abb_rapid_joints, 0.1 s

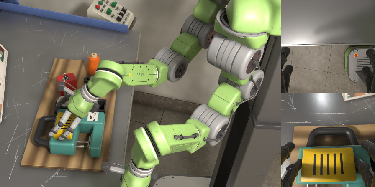R joints -48 19 34 64 117 110 -84, 563 177 99, 60 0 -80, 0 -100 0, 116, tips 18 -66 146, 18 66 147, -18 55 150, -18 -55 149. L joints 50 -33 79 79 120 159 150, 340 449 87, 20 0 -98, -8 -100 -1, 126, tips 18 74 147, 18 -74 147, -18 -74 147, -18 74 147. Torso joints 737. Base. Camera 339 1061 1008, -2 -75 -66, -100 -3 6
T_ROB_R: MoveAbsJ [-48.5,19.0,34.3,64.1,117.5,110.2,-83.9], vmax, fine, tool0;
T_ROB_R: g_MoveTo 115.8;
T_ROB_R: Set_thumb [18.4,-66.0,146.5];
T_ROB_R: Set_index [18.4,65.8,146.6];
T_ROB_R: Set_middle [-18.4,54.5,149.7];
T_ROB_R: Set_ring [-18.4,-54.9,149.3];
T_ROB_L: MoveAbsJ [50.2,-33.2,79.1,78.6,120.2,159.1,150.5], vmax, fine, tool0;
T_ROB_L: g_MoveTo 126.1;
T_ROB_L: Set_thumb [18.4,74.0,146.6];
T_ROB_L: Set_index [18.4,-74.1,146.5];
T_ROB_L: Set_middle [-18.4,-74.1,146.5];
T_ROB_L: Set_ring [-18.4,74.1,146.5];
Set_torso [736.6];
Set_base [0.0,0.0,0.0];

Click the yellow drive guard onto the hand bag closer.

T_ROB_R: MoveAbsJ [-48.5,18.8,34.2,64.2,117.5,110.0,-83.7], vmax, fine, tool0;
T_ROB_R: g_MoveTo 116.1;
T_ROB_R: Set_thumb [18.4,-65.5,146.9];
T_ROB_R: Set_index [18.4,66.4,146.4];
T_ROB_R: Set_middle [-18.4,57.6,148.6];
T_ROB_R: Set_ring [-18.4,-58.9,148.2];
T_ROB_L: MoveAbsJ [50.3,-33.3,79.2,78.7,120.3,159.1,150.4], vmax, fine, tool0;
Set_base [0.1,0.1,0.0];
